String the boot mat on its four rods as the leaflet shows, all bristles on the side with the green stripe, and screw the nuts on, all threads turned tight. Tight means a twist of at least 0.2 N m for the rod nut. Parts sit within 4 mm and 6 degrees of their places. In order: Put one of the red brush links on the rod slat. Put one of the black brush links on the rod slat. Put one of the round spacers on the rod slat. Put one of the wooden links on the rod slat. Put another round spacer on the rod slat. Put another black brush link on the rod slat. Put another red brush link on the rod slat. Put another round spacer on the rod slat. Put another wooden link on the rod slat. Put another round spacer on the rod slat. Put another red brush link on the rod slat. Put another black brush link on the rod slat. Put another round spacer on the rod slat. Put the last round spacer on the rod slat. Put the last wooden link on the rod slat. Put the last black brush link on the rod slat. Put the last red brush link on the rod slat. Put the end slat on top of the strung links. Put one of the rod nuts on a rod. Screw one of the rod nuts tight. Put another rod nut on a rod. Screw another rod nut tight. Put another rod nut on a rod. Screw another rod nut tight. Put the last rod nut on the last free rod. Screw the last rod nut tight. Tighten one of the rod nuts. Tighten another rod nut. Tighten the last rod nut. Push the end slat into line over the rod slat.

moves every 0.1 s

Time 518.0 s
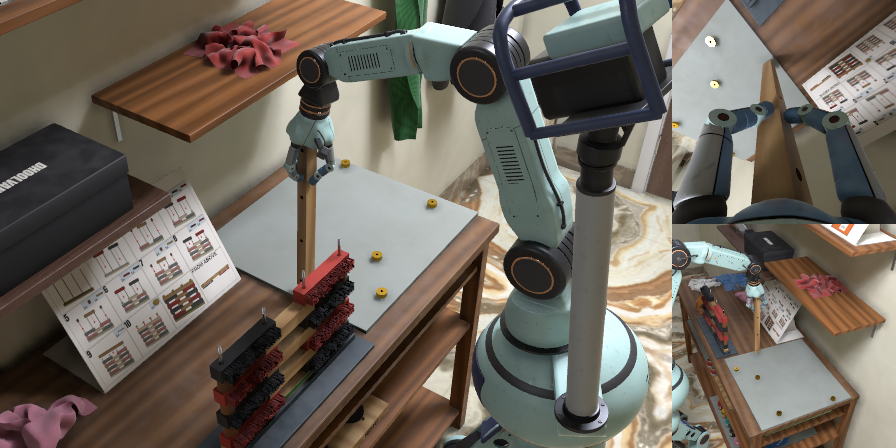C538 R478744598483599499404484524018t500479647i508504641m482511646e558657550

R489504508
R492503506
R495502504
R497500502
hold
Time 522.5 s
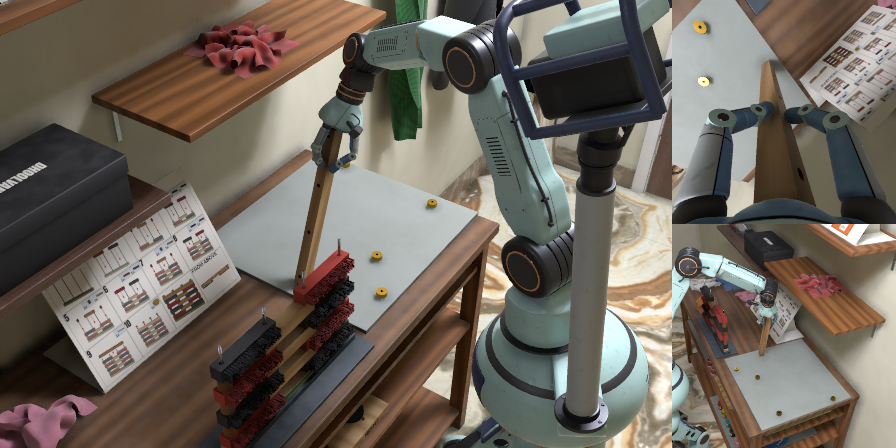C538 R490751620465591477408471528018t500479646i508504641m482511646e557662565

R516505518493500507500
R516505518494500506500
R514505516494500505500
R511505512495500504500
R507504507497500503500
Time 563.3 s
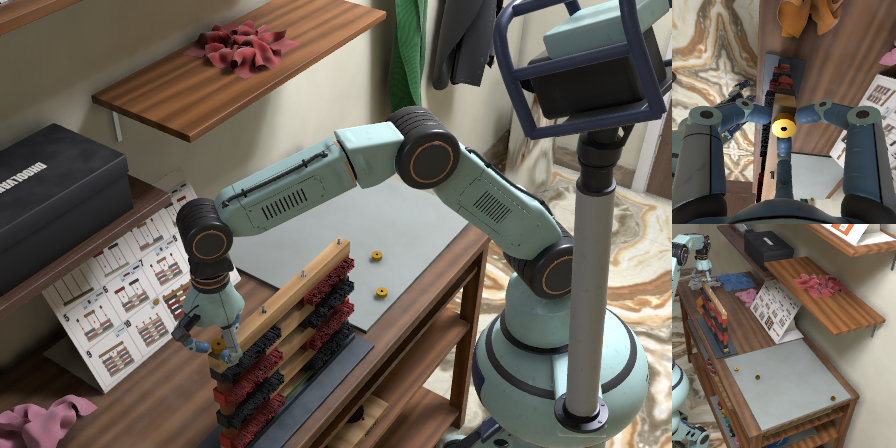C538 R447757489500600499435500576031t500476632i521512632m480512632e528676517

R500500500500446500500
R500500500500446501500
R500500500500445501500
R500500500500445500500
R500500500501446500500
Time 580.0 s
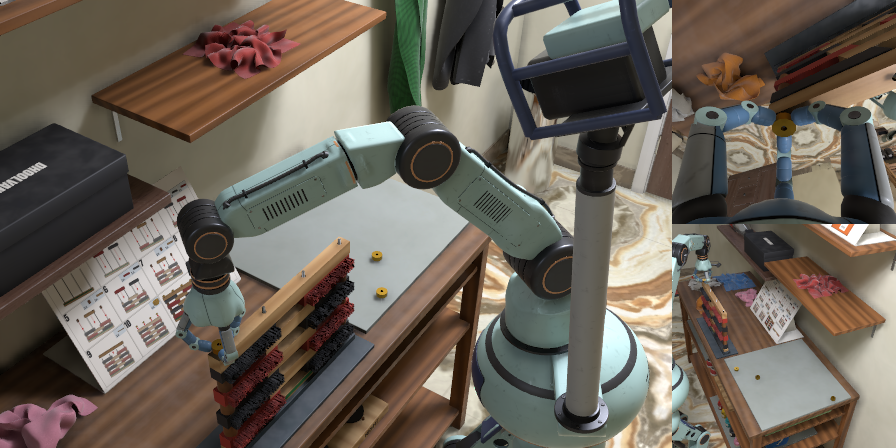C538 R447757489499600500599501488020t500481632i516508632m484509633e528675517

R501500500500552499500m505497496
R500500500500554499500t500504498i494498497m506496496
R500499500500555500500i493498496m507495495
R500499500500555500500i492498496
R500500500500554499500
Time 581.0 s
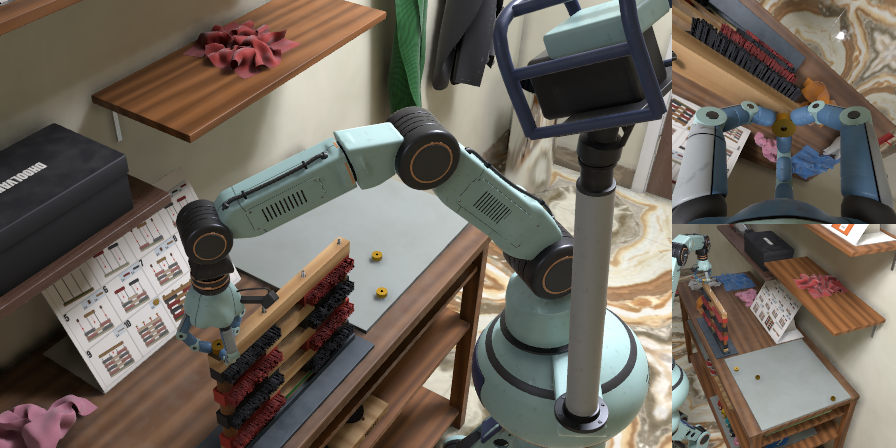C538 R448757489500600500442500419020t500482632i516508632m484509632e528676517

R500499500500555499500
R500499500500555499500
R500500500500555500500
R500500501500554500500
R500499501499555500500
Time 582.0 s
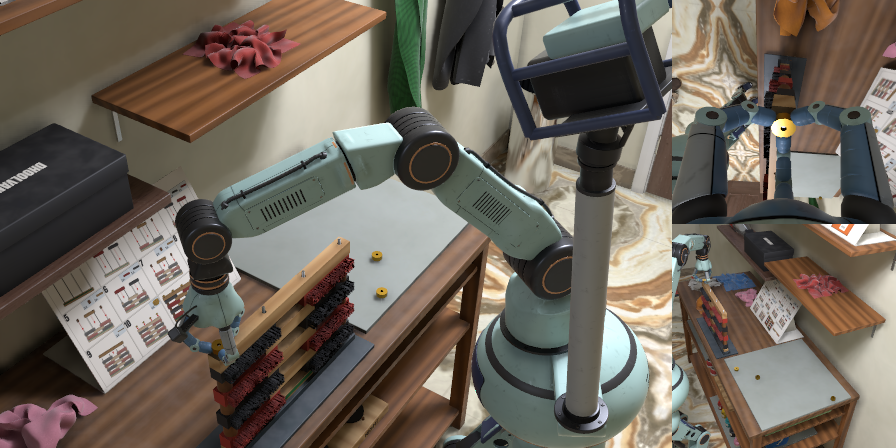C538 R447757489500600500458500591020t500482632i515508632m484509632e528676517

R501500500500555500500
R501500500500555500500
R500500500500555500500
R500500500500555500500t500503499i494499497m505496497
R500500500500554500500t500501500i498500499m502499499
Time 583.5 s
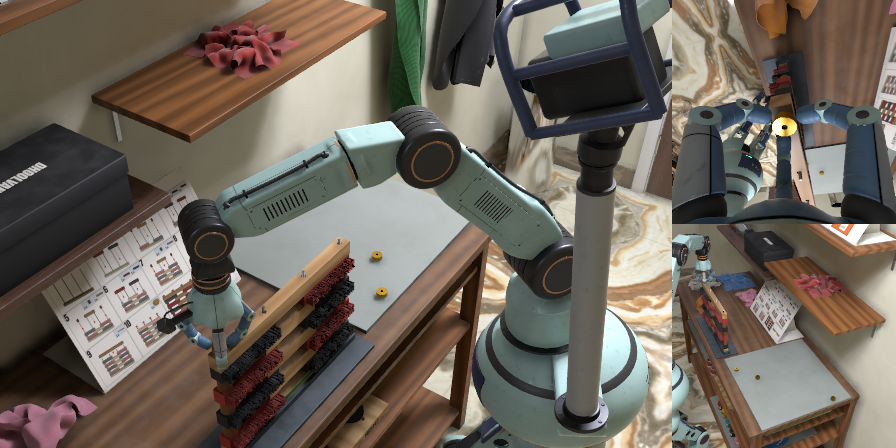C538 R448757489500600500470500595031t500476632i520512633m480512633e528675517

R499500500500446500500
R500500500500445500500
R500500500500445500500
R500500500500445501500
R500500500500444501500
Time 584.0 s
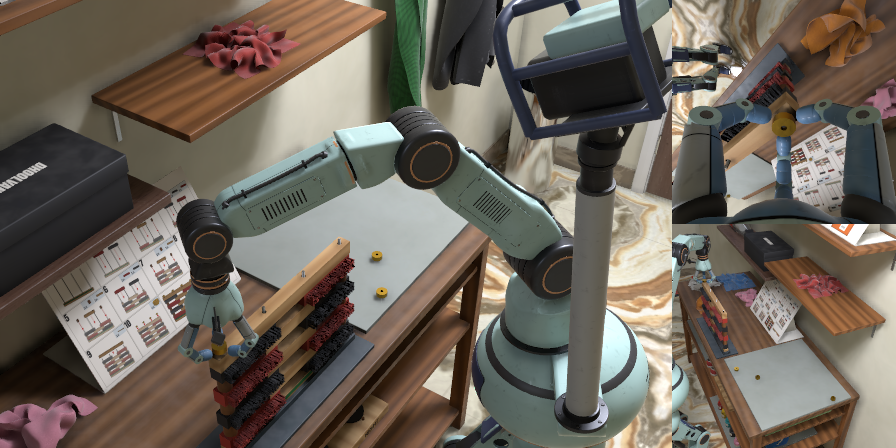C538 R447757489500600499405500531031t500476632i520512633m480512633e528676517

R500500500500445500500
R500500500501445500500
R500500500501445500500
R501500500500444500500
R500500500500444500500
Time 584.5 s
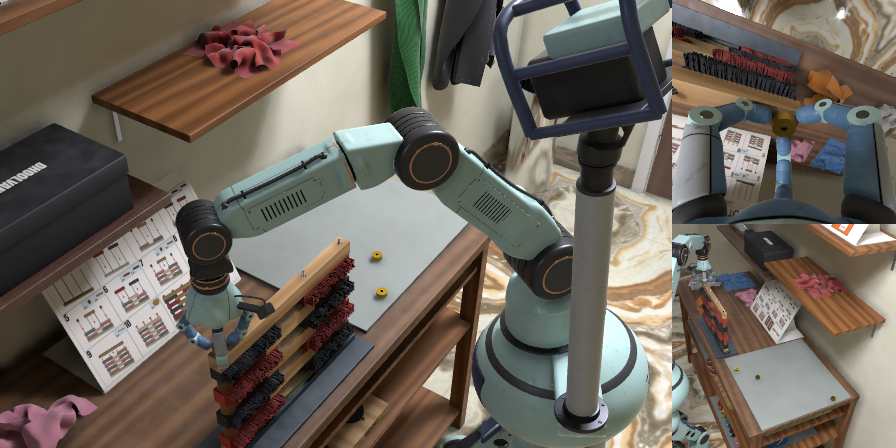C538 R448757489501600500433501425031t500476632i520512633m480512633e528676517

R500500500500445501500
R500500500500444501500
R500500500500445500500
R500500500500446500500
R500500500500445500500
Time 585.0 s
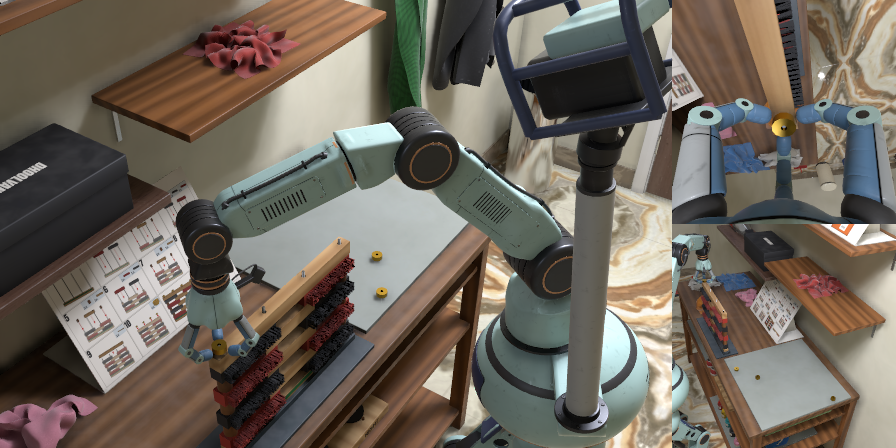C538 R448757489500600500522500402031t500476632i520512633m480512633e528676517

R500500500501445501500
R500500500500445501500t500505500i496498500m504498500
R500500500500445500500
R500500500500448500500i496498500m504498500
R500500500500467501500t500503500i496497500m505497500
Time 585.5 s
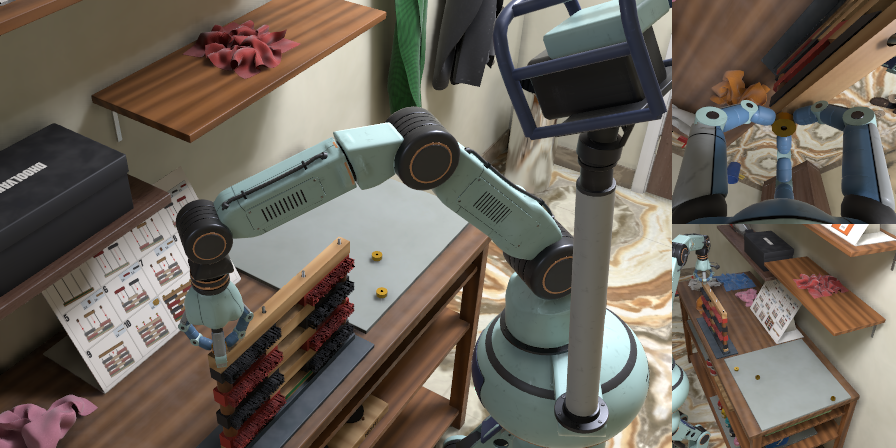C538 R448757489500600500597500475023t500481632i517510633m483510633e528676517

Rt500498500i500499500
Rt500499500i498499499m502499499
R500500500500500500500t500502498i496498497m504498496
Rt500504498i494497496m505498496
R500500500500504500500t500505497i493496495m507497495
R500500500500524500500t500508496i488493492m512494492
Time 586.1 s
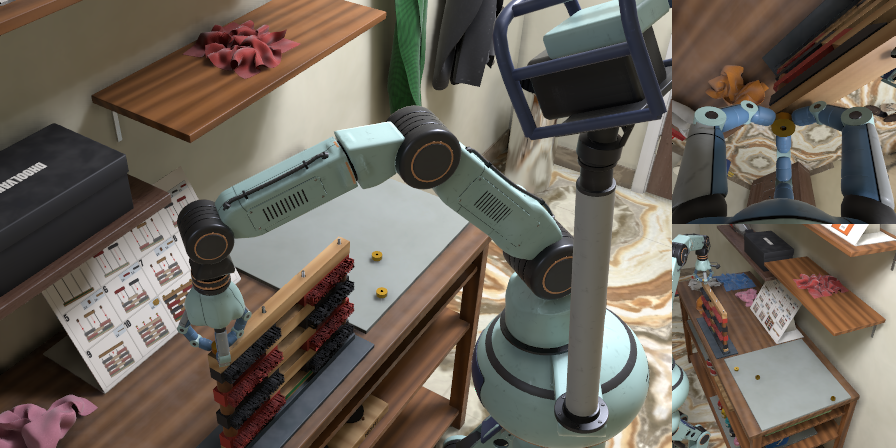C538 R448757489500600500597501477021t500481632i516509632m484509632e528675517

R500500500500546499500t500511493i484491488m516491487
R500499500500555499500t500512493i483491487m517490487
R500499500500556500500t500513492i481490485m518489485
R500499500500556500500t500514491i479490483m520488483
R500499500500557500500t500515490i478489482m521487482
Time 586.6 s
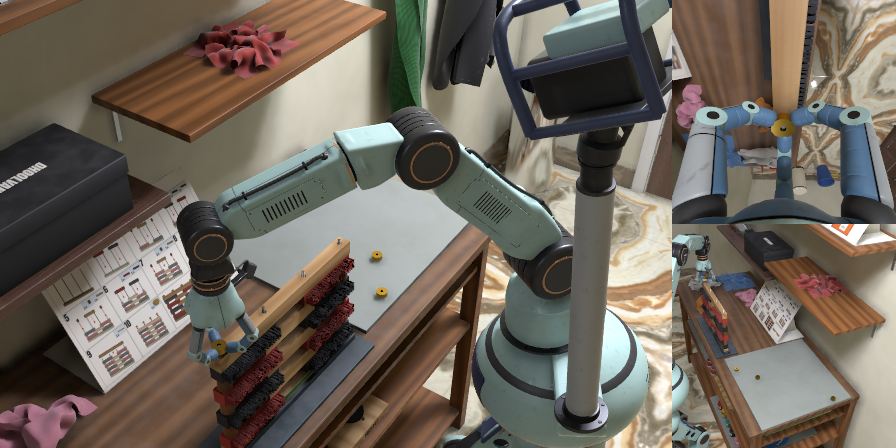C538 R448757489500600501534501406018t500482631i515508631m486509631e528676517

R500499500499557499500
R500499500499557499500
R500499501500556500500
R500499500500556500500
R501499500500557499500
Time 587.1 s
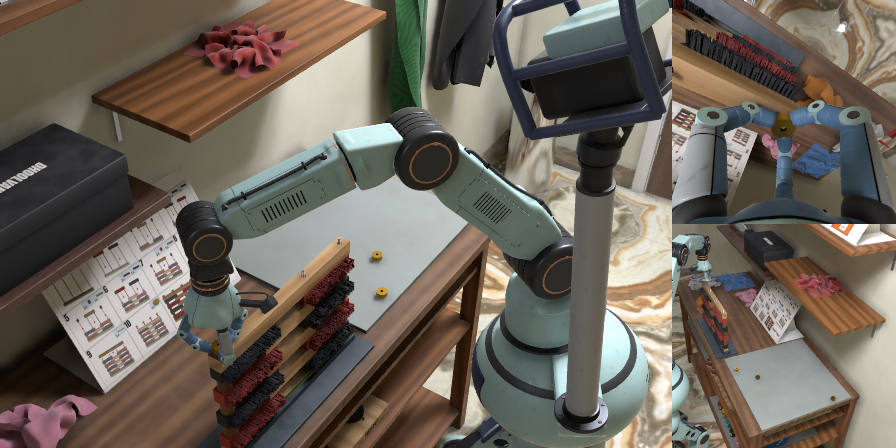C538 R447758489500600500433500426018t500483631i515507631m486509631e528676517

R500499501500555499500
R500499501500544500500i478491482m520486482
R501499500499532500500
R501499500499528500500
R500499501500527500500
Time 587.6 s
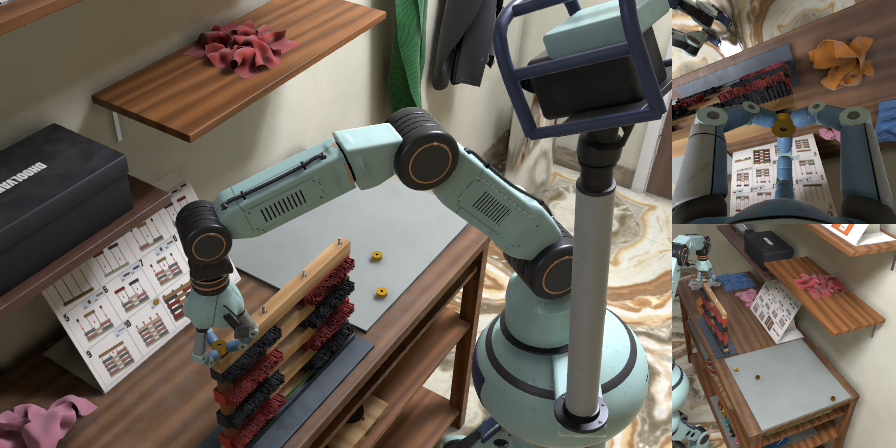C538 R448758489501600499400501495018t500483631i515509631m486509631e528676517

R500499501500527500500
R501499500500527500500t500512492i484490488m514488488
R501499500500528500500
R500499500500527500500t500513491i483488486m516486486
R500499500500527500500t500515489i480488483m517485483
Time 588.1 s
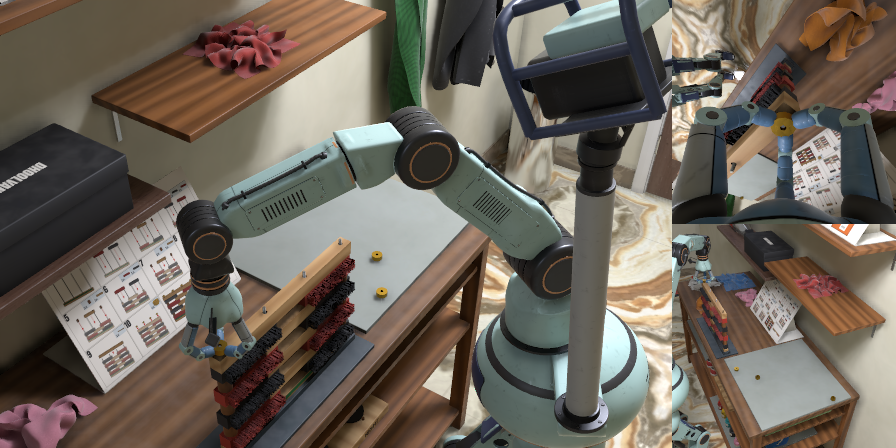C538 R448758489500600500411501545017t500482631i513510631m487509631e528676517

R500499500500527500500t500516489
R500499499500527500500m517485484
R500499499500526500500
R500499499500520500500
R500499500500513500500
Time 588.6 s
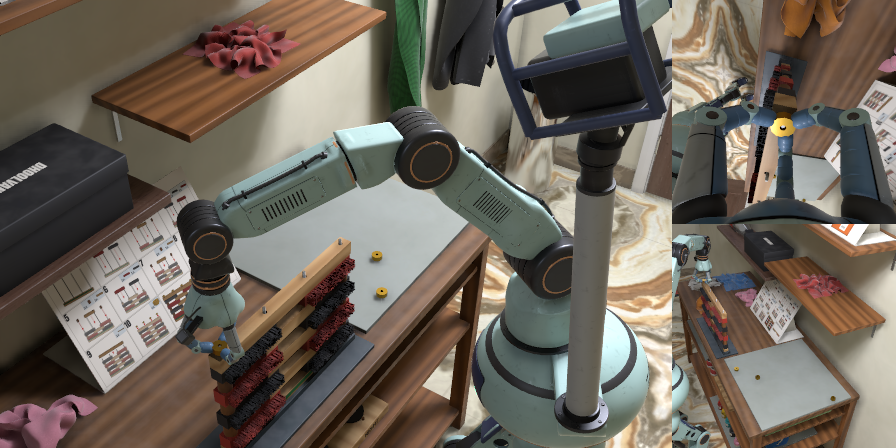C538 R448758489500600500438501579017t500482631i513509631m488509631e528676517

R500499500500510500500i481488484
R500499499500509500500
R500499499500509500500
R500499499500509500500m516484484
R499499499500510500500
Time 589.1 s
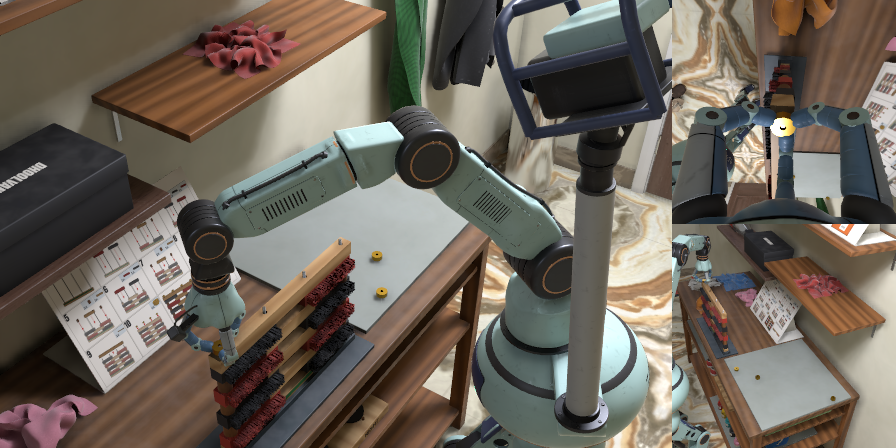C538 R448758489500600499455501589017t500482631i514509631m488510631e528676517

R499499499500510500500
R500499499500509500500t500516488m515483484
R500499499500509500500
R500500500500497500500
hold
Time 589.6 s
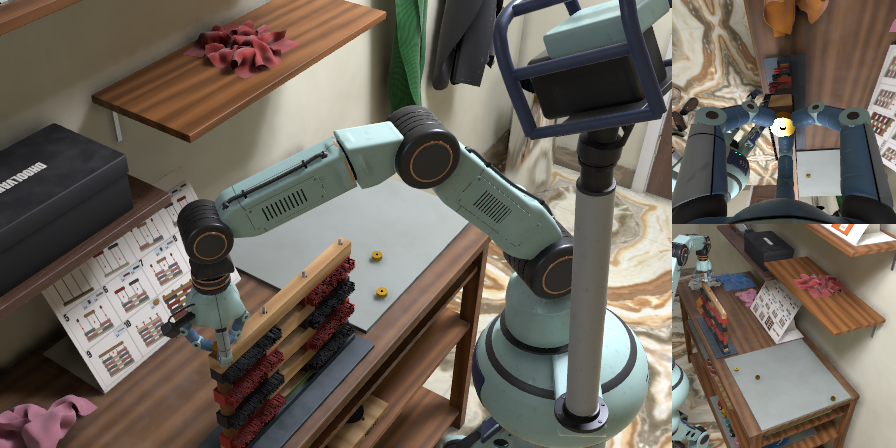C538 R448758489500600499464501593017t500482631i514509631m488509631e528676517

hold
hold
hold
R500499499501505500500
R500498499501510500500t500517487i481489485m515483484
R500498499501512500500
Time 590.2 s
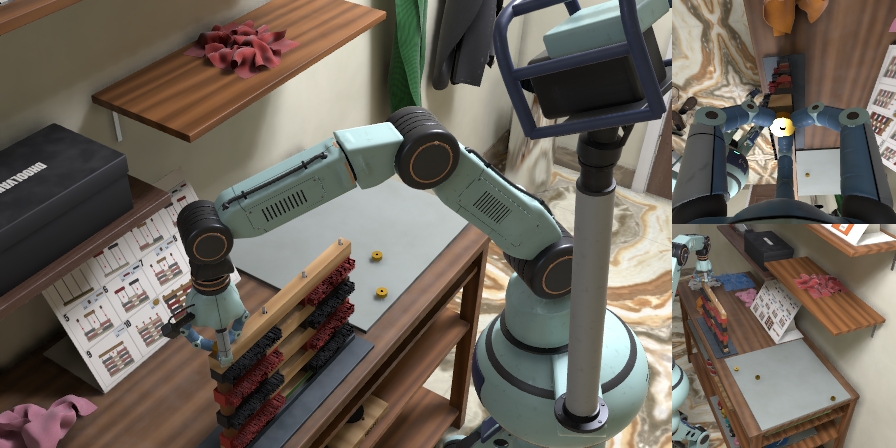C538 R448758489500600500469500595017t500482631i514508631m488509631e528676517

R499498499500512500500
R500498499500512500500
R500498499500512500500
R500498499500510500500
R500498499500507500500m514481484
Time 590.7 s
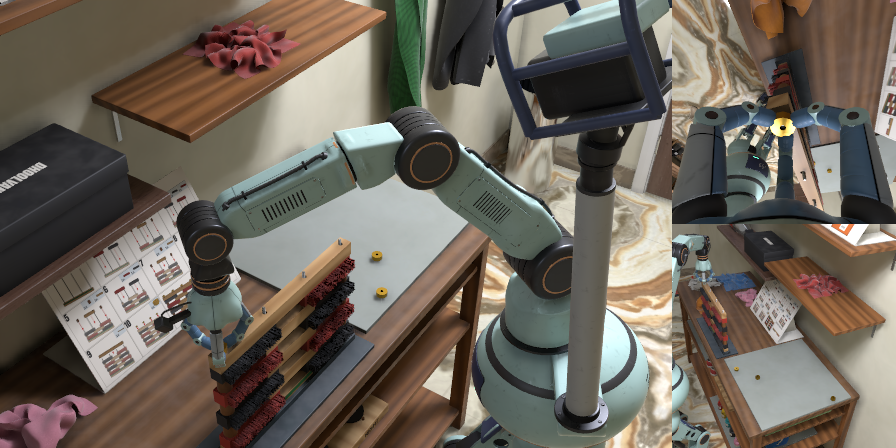C538 R448758489500600500488500599017t500482631i514508631m488509631e528676517

R500498499500505500500
R499498499500504500500
R499498499500504500500
R500498499500505500500
R500498499500505500500
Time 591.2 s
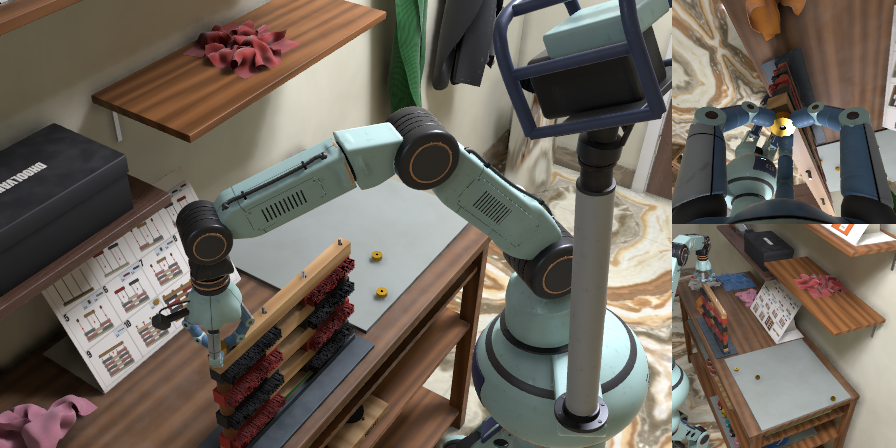C538 R448758489500600500496500600017t500482631i514508631m488509631e528676517

R500498499500505500500
R500498499500505500500
R500498499500505500500i481491486m514480484
R500498499500505500500
R500498499500505500500
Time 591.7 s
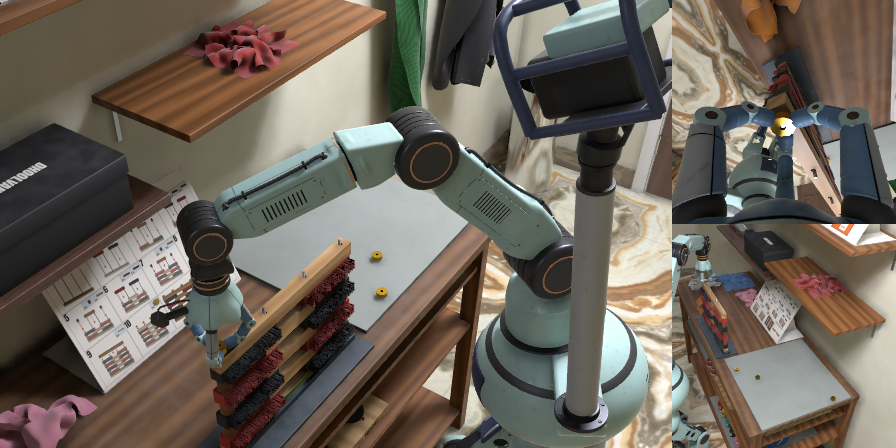C538 R448758489500600500503500600017t500482631i514508631m488509631e528676517

R499498499500505500500
R499498499500505500500
R500498499500505500500
R500498499500505500500
R500498499500505500500m513479484
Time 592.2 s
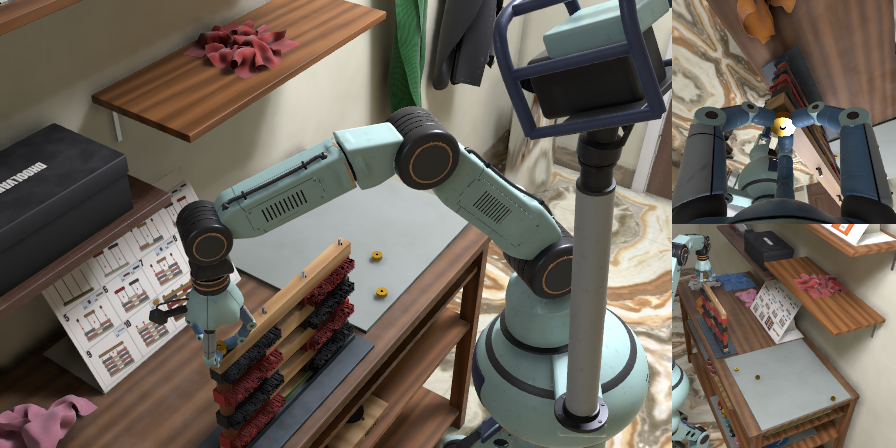C538 R448758489500600500511500599017t500482631i514508631m488509632e528676517

R500498499500504500500
R500498499500505500500
R500498499500505500500
R500498499500505500500
R500498499500505500500
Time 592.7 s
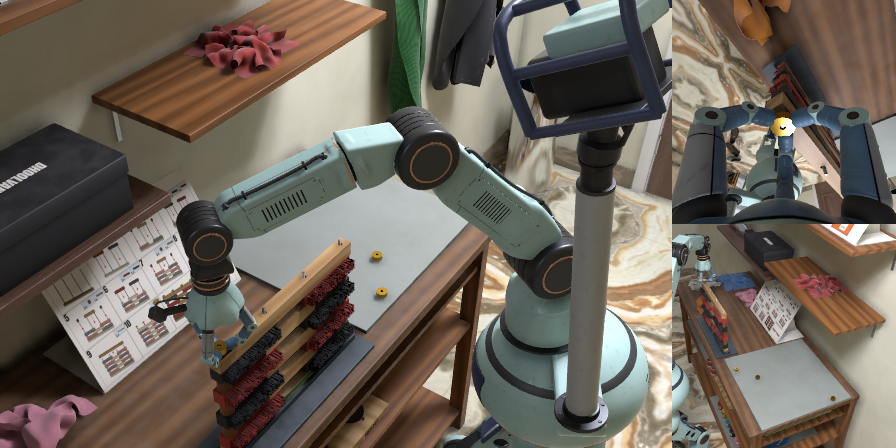C538 R448758489500600500518500598017t500482631i514508631m488509632e528676517

R499498499500505500500
R500500500500500500500i481492486m512478483
hold
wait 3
Rt500517488i482492488m513480484
Rt500508494i491496495m508491493
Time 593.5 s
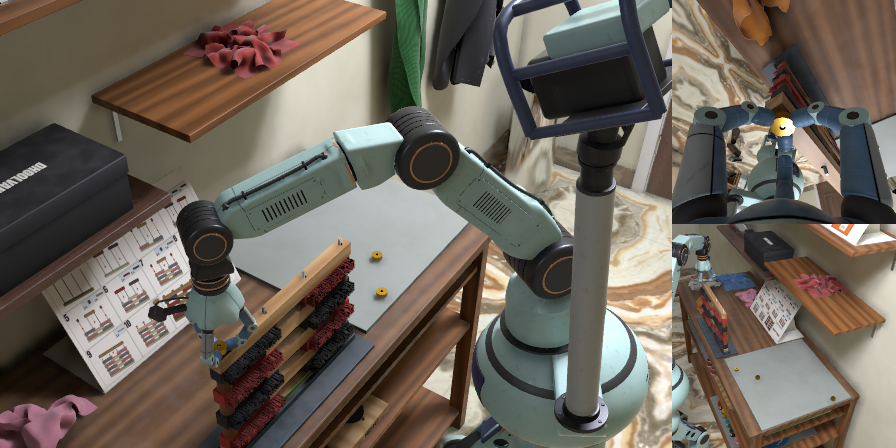C538 R448758489500600500518500598017t500482631i514508631m487509632e528676517

Rt500499500i499500500m501500500
Rt500498500i502501500m498501500
Rt500496500i503502500m496501500
Rt500492501i507504500m490503500
Ri507505500m489503500
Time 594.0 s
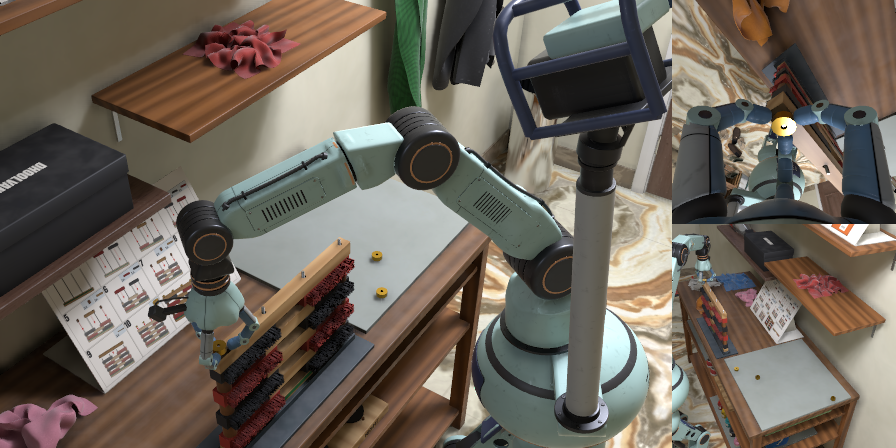C538 R448758489500600500519500598030t500475632i520511632m482512632e528676517

Rt500497501i505504501m492503501
Rm497501500
Ri500500501
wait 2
R500499500
R500493500
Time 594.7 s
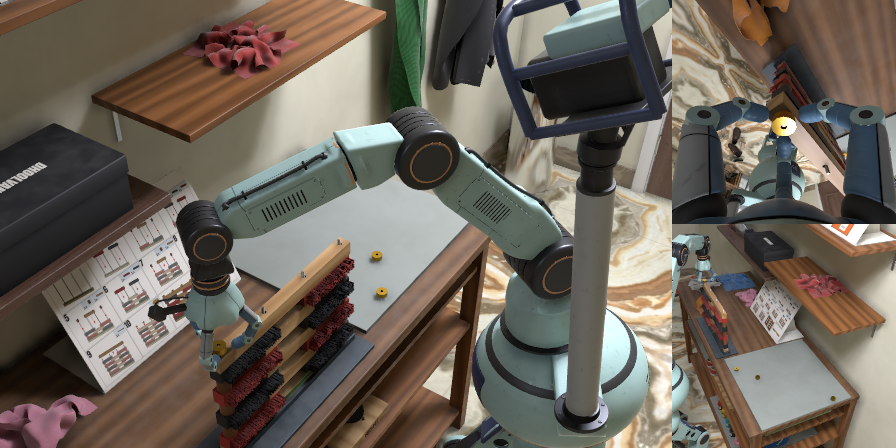C538 R448757489500600500519500598037t500473633i523513633m477514632e528676517

R501486503
R502479512500497500500
R503475523501495501500t500506500i495497500m505497500
R504480537502493501500t500512500i489494500m510494500
R505489549502491501500i489494500
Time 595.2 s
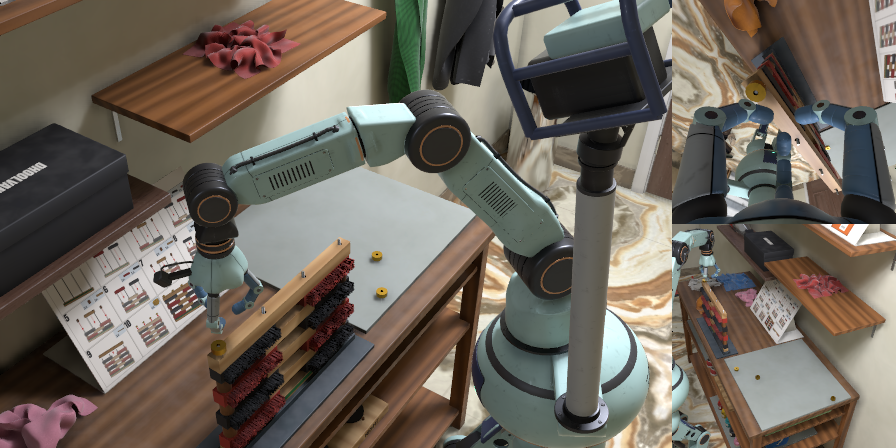C538 R449746501499600502510498599023t500481633i517510633m482510633e532671522

R506499555502489501500t500510500i494496500m510494500
R507506558502488502500t500501500i495497499m504498500
R507511557502489502500t500502500m504498500
R507515557503489501500t500500499i497498499m502499499
R507519556503489501500t500504497i493496496m507496496
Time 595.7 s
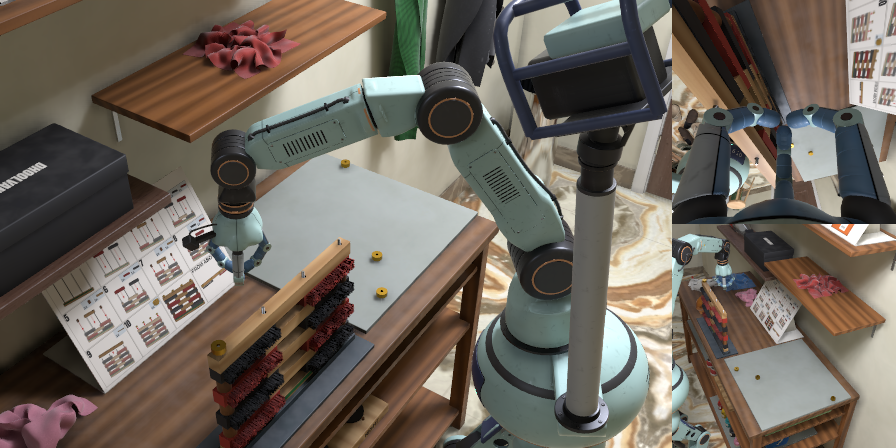C538 R452751530496600504491496599009t500486633i510506632m489506632e539665533

R507521556503488501500t500501499i498499499m502499499
R507522555504488501500t500504497i495497496m506497496
R507524554504489501500t500500501i501500501m500500501
R507525553503489501500t500500502i503502502m498501502
R507525553503489501500
